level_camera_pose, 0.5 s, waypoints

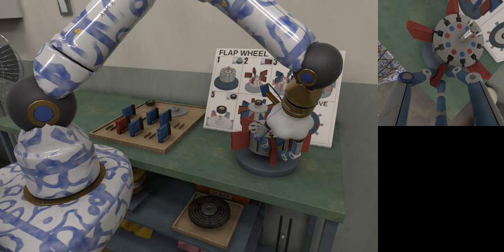R 198 319 536, -3 88 48, 100 7 -7, 22, tips 0 -20 146, 16 10 146, -16 10 146. Base. Camera 411, -2 43 90, 100 5 0
R549580384497588548600507493022t500500500i500500500m500500500 B500500500

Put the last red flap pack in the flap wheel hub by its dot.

R542563388498589545599507491033t500495500i505503500m494502501
